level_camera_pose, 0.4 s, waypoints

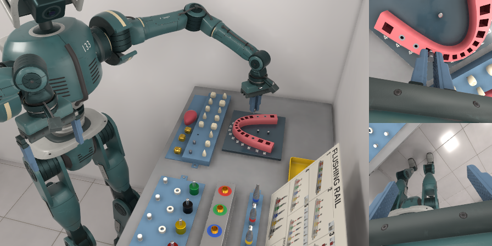R -311 552 610, 0 100 0, -67 0 -75, 110. L 253 825 1143, 0 100 0, -93 0 -37, 11. Base. Camera 923, -2 62 79, 100 3 0
R422638403500600500433500425110 L563706536500600500407500463011 B500500500

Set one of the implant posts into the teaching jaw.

L576711540501600500430501429000
